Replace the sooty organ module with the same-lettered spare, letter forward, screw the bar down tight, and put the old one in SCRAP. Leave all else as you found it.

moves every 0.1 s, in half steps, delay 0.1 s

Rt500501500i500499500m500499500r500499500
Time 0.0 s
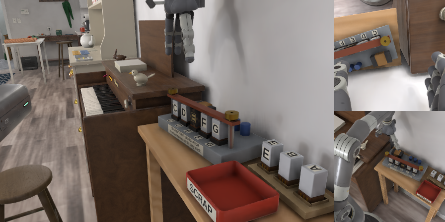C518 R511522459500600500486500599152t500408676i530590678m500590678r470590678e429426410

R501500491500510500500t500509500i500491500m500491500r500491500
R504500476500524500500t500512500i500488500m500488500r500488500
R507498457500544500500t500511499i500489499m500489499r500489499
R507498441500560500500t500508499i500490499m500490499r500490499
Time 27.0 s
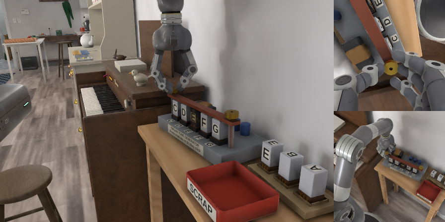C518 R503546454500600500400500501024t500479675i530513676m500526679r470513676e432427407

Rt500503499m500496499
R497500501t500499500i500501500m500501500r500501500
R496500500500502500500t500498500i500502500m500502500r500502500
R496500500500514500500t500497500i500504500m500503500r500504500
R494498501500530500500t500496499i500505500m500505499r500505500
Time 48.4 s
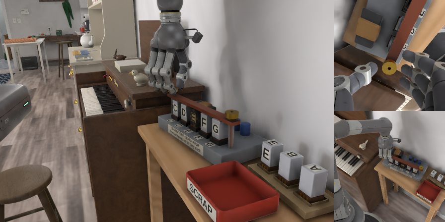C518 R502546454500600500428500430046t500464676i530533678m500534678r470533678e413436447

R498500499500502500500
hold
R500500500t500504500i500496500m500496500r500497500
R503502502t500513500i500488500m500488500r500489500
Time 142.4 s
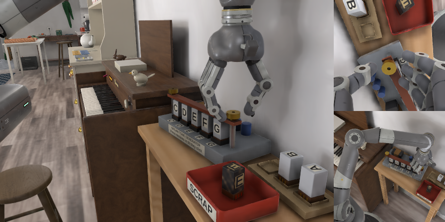C518 R534546394500600500402500478047t500464676i530532678m500534678r470532678e450460442

R500500500500398500500r500501500
R500500500500398500500
R500498500500398500500
R501498498500398500500e494468465
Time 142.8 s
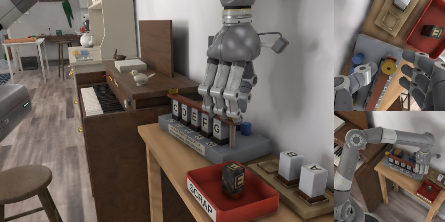C518 R535546394500600500447500415046t500464676i530533678m500534678r470533678e448450433

R500500500500398500500
R499500502500398500500
R498500499500400500500
R501500498500400500500
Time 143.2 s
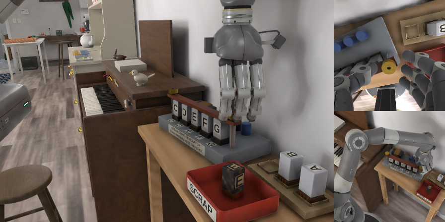C518 R534546394500600500523500403046t500464676i530533678m500534678r470533678e447444425

R502500501500398500500
R500498500502398501500
R498498499502398501500e497486467
R501500498501398498500
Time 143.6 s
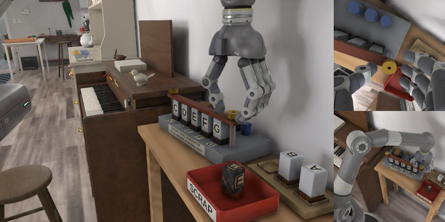C518 R535546394500600500585500447046t500464676i530533678m500534678r470533678e446440416

R500502500500398500500
R500498500500398500500
R500500500500398500500
R499500502500398500500
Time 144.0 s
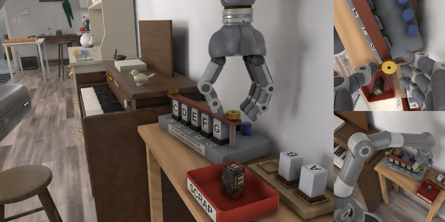C518 R535546394500600500597500524046t500464676i530533678m500534678r470533678e445437409

R500500500500398500500
R500500500500398500500
R500500500500398500500e500498478
R500498500500398500500
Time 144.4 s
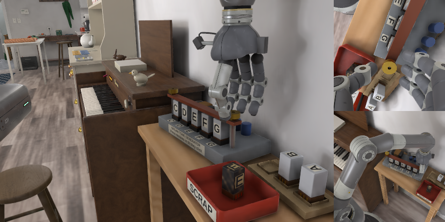C518 R535546394500600500551500586046t500464676i530533678m500534678r470533678e445436403

R499500502500398500500
R498500499500398500500
R498500499499398502500
R500500500499398502500
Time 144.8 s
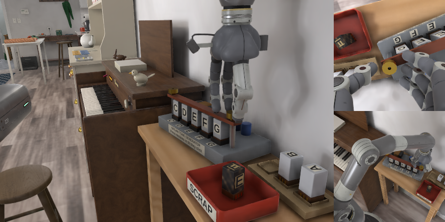C518 R535546394500600500475500597046t500464676i530533678m500534678r470533678e445435396

R500502500502402501500
R500504500502414501500
R500504500500432500500
R500502500500462500500
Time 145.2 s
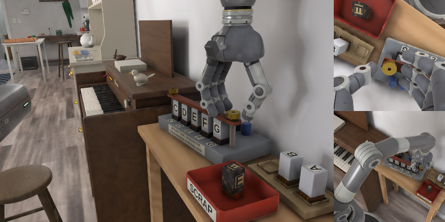C518 R535547394500600500421500562046t500464676i530533678m500534678r470533678e445435391

R500500500500488500500
hold
hold
R503502499t500508500i500491500m500491500r500493501
R505502496t500512500i500487500m500488500r500489501
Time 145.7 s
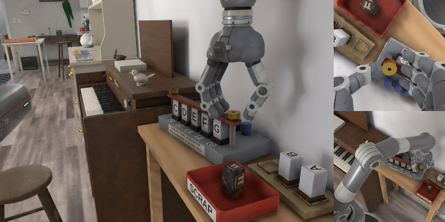C518 R535547394500600500418500557046t500464676i530533678m500534678r470533678e445436391

R505502496t500512500i500487500m500488500r500489500
Rt500512500i500493500m500488500r500488500
Rt500505500i500494499m500500499r500494499
R501500498501502498500t500505500r500495500
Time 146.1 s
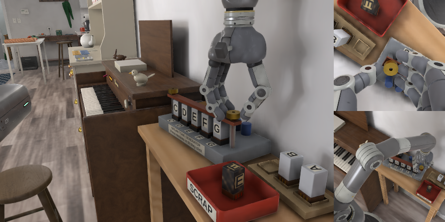C518 R535547394499600500418500557025t500477676i530520678m500525680r470520678e446436391

R501502498500520500500t500504498m500493498r500499499
R499500497500542500500t500513495i500494498m500486497r500494498
R498500499500570500500t500520491i500490496m500481495r500490496e498498525
R497500498500592500500t500522490i500490496m500480494r500490496
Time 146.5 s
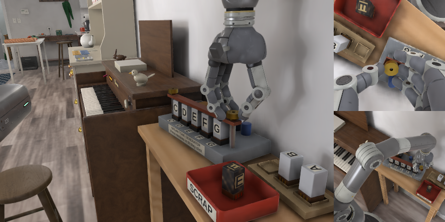C518 R535547394500600500433500575023t500480675i530515677m500526679r470515677e446436393

R496500500498602499500i500492497m500479493r500492497
R496500500498604499500r500496499
R496500502500604500500t500519492i500498500r500499500
R496500502499604502500t500518492
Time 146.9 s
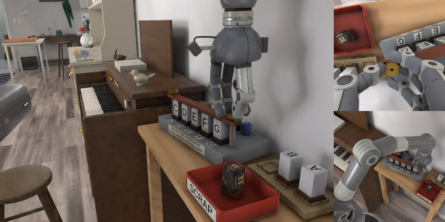C518 R535547393500600500495500600022t500482675i530506674m500527679r470506674e445436398

R498500503499604502500t500517493i500501501m500479494
R498500503498604499500t500516493r500501501
R498500503498604499500t500515494r500502501e498504537
R500500504499604502500i500502501m500480495
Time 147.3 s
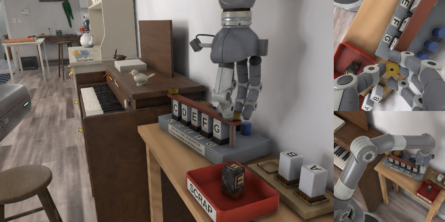C518 R534547393500600500575500566022t500481675i530506674m500527679r470507674e445436406

R500500504499604502500t500514495
R501500503500604500500m500481495r500502501
R501502503500602500500t500513495m500482495
R501502503499602502500i500502501e504516541
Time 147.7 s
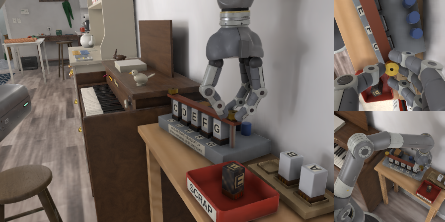C518 R533547394500600501600500492023t500481676i530507675m500527679r470508675e445438413

R503500502499604502500t500512495m500483495r500502500
R503502502499604502500t500511495
R502502501500596500500
R503502499500584500500
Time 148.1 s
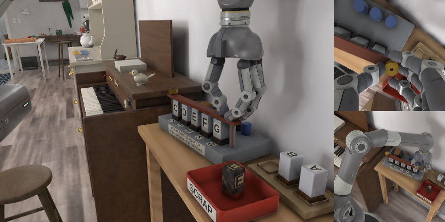C518 R534547395500600500564500424023t500480676i530509676m500527679r470510675e446442421

R502502501500574500500t500514495
R505500503500564500500t500515494i500499499m500482495r500498500
R504500500500546500500t500516494
R504500498500530500500t500515494m500481494
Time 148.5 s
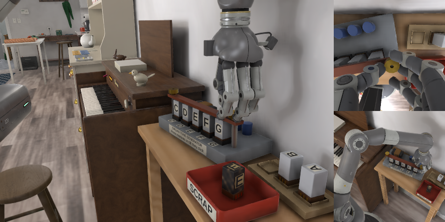C518 R534547395500600500518500402022t500481675i530508675m500526680r470510675e447444426

R504500498500524500500t500514494i500501500
R504500498500522500500t500513495i500502501m500481494r500501500e504510512
R502500497500522500500t500512495i500504502
R501500498500520500500
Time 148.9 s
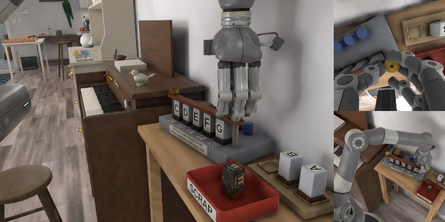C518 R535547396500600500500500400022t500481675i530506674m500527680r470509675e447446429

R501500498500512500500i500505502
Rt500511496
R499500497502502501500
hold
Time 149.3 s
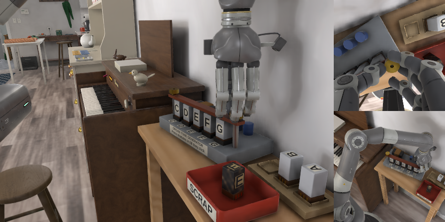C518 R535547396500600499493499400021t500482675i530505674m500526680r470510675e447447429

hold
R501498498t500508497i500505502m500486496
Rt500503499i500502501m500495499
R501496498t500499500i500501500m500501500r500501500
R501496498500500500500t500498500i500502500m500502500r500502500
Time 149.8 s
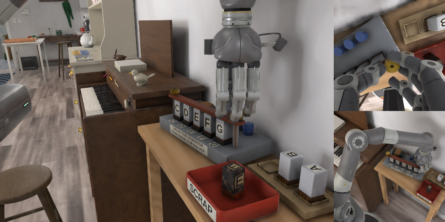C518 R535547395499600500493500400024t500481675i530505674m500528680r470510675e447447429

R501498498500488500500t500497500i500504500m500502500r500504500
R502498497500476500500t500496499i500505500m500503499r500505500
R505498496501472498500t500486500i500522503m500510498r500516502
R505500496501472498500i500522503m500507498r500517502
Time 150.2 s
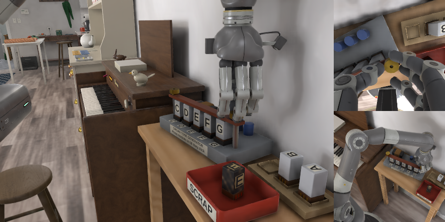C518 R536546395500600500507500400033t500475675i530512674m500532679r470516676e448446427

R502502497500472500500i500519503m500502499r500515502
R503500495500474500500m500497500
R503500499500484500500i500504501m500496500r500504501
Ri500502501
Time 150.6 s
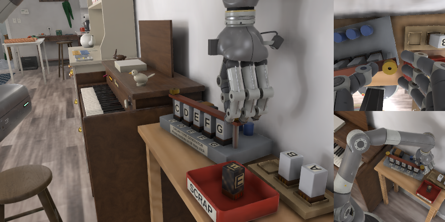C518 R536547394500600500525500403045t500466676i530531677m500534678r470531678e448445424

hold
R500500500500500500500r500501500
Rt500503500i500496500m500495499r500496500
R499502502t500511500i500488500m500487499r500488500
R497502505i500488500m500488500
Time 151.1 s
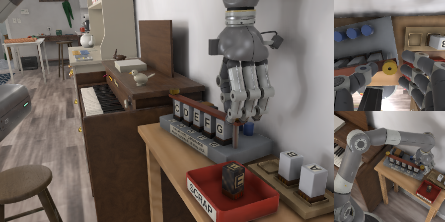C518 R536547394500600500525500403041t500466675i530530678m500530678r470530678e448445424

R498502506t500511500i500488500m500488500r500488500
Rt500510500i500495500m500501500r500495500
Rt500504500i500495500r500495500
R498502503500502500500t500503499i500498499m500494498r500499499
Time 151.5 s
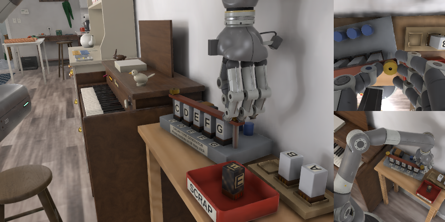C518 R536547395500600500525500403025t500477676i530518678m500526679r470518678e448445425

R500502500500512500500t500510495i500494497m500486496r500494497
R502502501500524500500t500519492i500491496m500481495r500491496
R501502503500530500500t500521490i500491496m500481494r500490496
R502500501500534500500t500520491i500493498m500480494
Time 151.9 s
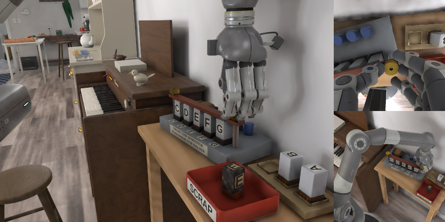C518 R536547395500600500513500401023t500480675i530511675m500526679r470511675e448446426

R501500498502534501500i500495499m500477494r500495499
R500500500500496500500t500518492m500477493
Rm500476493
Rt500518492m500475492
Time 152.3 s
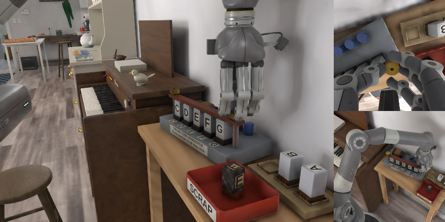C518 R536547395500600499506499400022t500482674i530505674m500528679r470505674e448446427

hold
hold
R501500498502500501500t500515494m500479494
R501498498t500506498m500492498
Rt500499500i500501500m500501500r500501500
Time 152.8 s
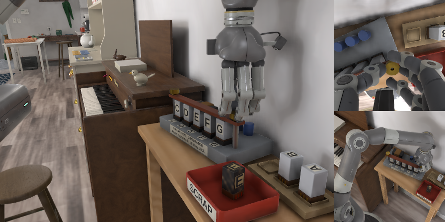C518 R536547395500600499507499400022t500482674i530505674m500527679r470504674e448446427

R500494500t500498500i500502500m500502500r500502500
R498474499t500497499i500504500m500503499r500504500
R497452498t500496500i500505501m500504500r500505501
R488432492t500488501i500520503m500509500r500520503
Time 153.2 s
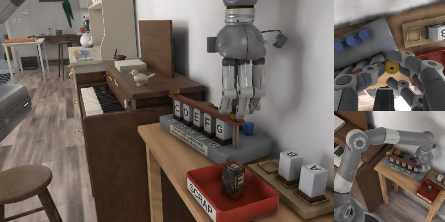C518 R536543395500600500506500400027t500479674i530507673m500530679r470507673e446444426

R474422485t500479502i500528504m500515500r500528504
R458422477502500501500t500473501i500535503m500521499r500535503
R447432471t500471500i500528502m500523498r500528502
R452452474t500480500i500523501m500515499r500523501
